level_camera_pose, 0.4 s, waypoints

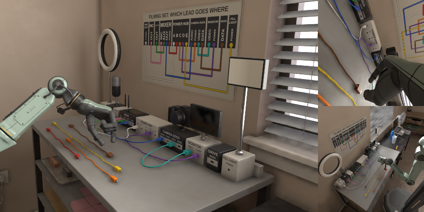R -185 354 995, 38 82 -43, 81 -7 58, 11, tips 19 34 149, 21 78 150, 8 52 90, -13 49 80. Base. Camera 1217, 1 22 98, 100 -3 0
R454589499538582457581493558011t500500500i500500500m500500500r500500500 B500500500

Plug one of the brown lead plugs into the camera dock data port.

R455600497537582458581493558011i500499500m499500500
